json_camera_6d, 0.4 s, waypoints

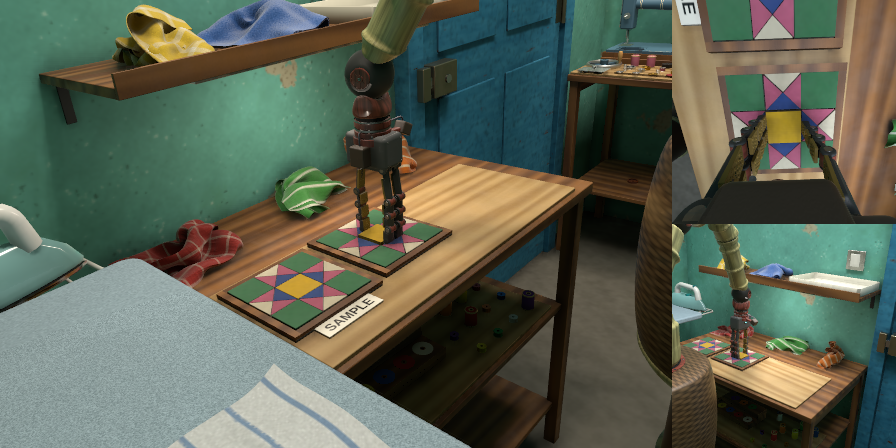R 78 2 1077, 8 90 43, -72 -24 65, 54. Camera 1273, -9 -90 -43
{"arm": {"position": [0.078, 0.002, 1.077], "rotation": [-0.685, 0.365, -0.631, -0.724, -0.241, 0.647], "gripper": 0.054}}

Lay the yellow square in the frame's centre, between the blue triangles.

{"arm": {"position": [0.079, 0.002, 1.077], "rotation": [-0.696, 0.358, -0.622, -0.713, -0.243, 0.658], "gripper": 0.100}}
